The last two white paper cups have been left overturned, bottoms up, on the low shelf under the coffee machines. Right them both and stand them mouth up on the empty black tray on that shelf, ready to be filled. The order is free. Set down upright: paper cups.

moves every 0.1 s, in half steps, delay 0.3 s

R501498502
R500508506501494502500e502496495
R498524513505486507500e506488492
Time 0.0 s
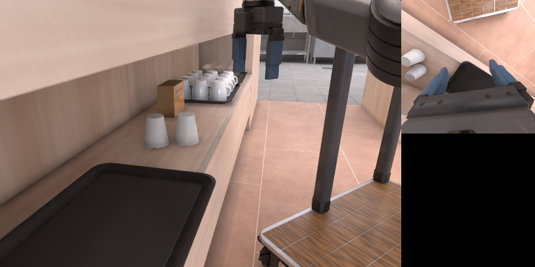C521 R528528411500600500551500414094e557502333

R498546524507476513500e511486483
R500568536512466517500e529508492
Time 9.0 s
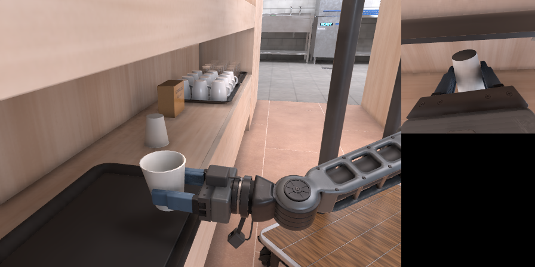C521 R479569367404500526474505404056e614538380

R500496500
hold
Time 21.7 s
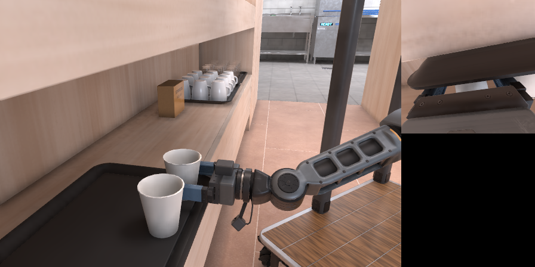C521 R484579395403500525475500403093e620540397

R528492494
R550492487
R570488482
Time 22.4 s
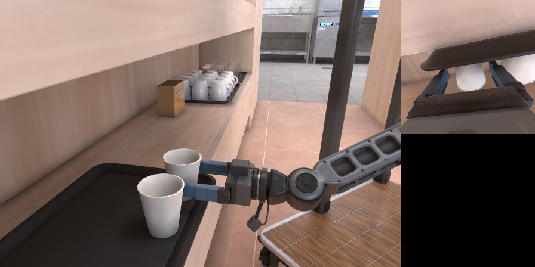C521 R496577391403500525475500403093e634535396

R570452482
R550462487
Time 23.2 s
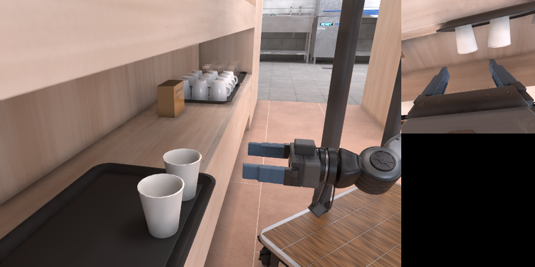C521 R520564385403500525475500403093e654524395

hold
hold
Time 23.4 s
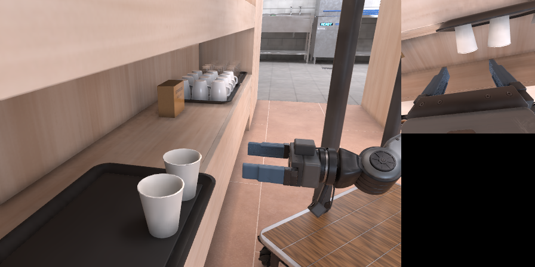C521 R520564385403500525475500403093e654524395

hold
hold
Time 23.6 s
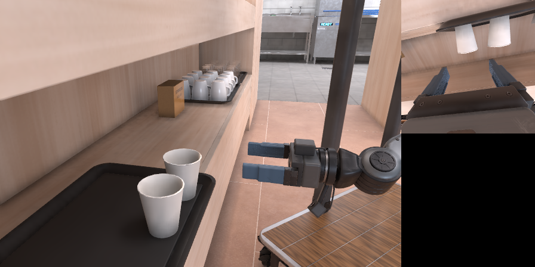C521 R520564385403500525475500403093e654524395

hold
hold
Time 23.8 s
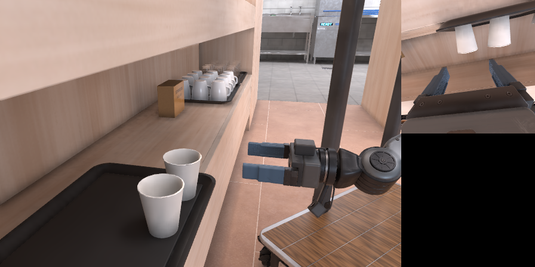C521 R520564385403500525475500403093e654524395

hold
hold
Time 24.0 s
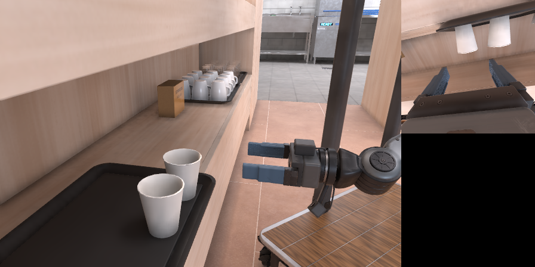C521 R520564385403500525475500403093e654524395

done
